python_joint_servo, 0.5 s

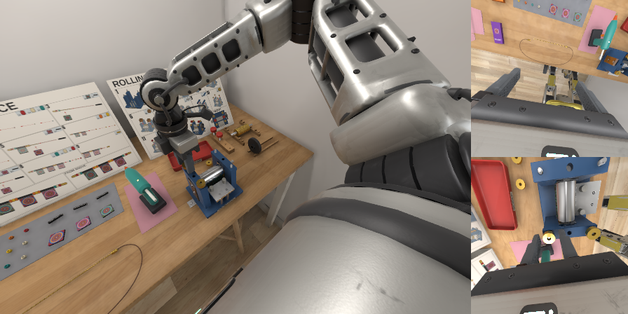R joints 118 32 -125 108 -72 65 149, 415 -133 133, 0 0 -100, -99 -11 0, 36. L joints 136 51 -102 111 -54 102 -119, 342 207 351, 0 0 -100, 0 -100 0, 110. Torso joints 391. Base. Head -40 46. Camera 102 -52 465, 53 -45 -72, -64 -77 0
right.servo_j([2.053, 0.556, -2.182, 1.890, -1.262, 1.139, 2.604])
right.gripper.move(0.036)
left.servo_j([2.377, 0.896, -1.781, 1.943, -0.951, 1.787, -2.078])
left.gripper.move(0.110)
torso.move(0.391)
base.move(0.000, 0.000, 0.000)
head.move(-0.699, 0.804)

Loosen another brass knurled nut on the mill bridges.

right.servo_j([2.015, 0.577, -2.138, 1.888, -1.293, 1.172, 2.209])
right.gripper.move(0.000)
